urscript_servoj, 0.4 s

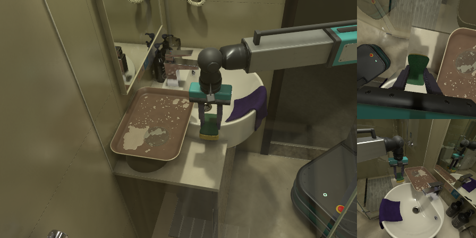R joints 21 93 224 0 -93 -68, 745 -267 142, 1 0 -100, 73 -68 0, 44. Torso joints 648. Camera 1175 358 970, -31 -62 -72, -85 52 -8
servoj([0.3694, 1.6272, 0.224, 0.0061, -1.6215, -1.1941])
rq_move(168)
set_torso([0.648])

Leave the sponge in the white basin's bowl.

servoj([0.4958, 1.6298, 0.191, -0.0037, -1.6280, -1.2915])
rq_move(173)
